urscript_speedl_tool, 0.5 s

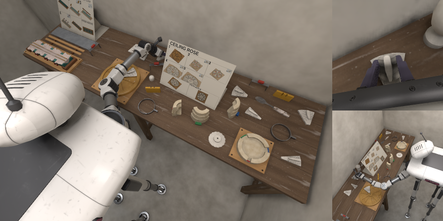R -94 934 971, 47 75 47, 71 0 -70, 38. Base. Camera 965, -7 89 45, 100 7 0

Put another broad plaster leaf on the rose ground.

speedl(in_tool([-0.001, -0.001, 0.001, 0.00, 0.01, 0.00]), a=5)
rq_move(255)
set_base([0.000, 0.000, 0.000])
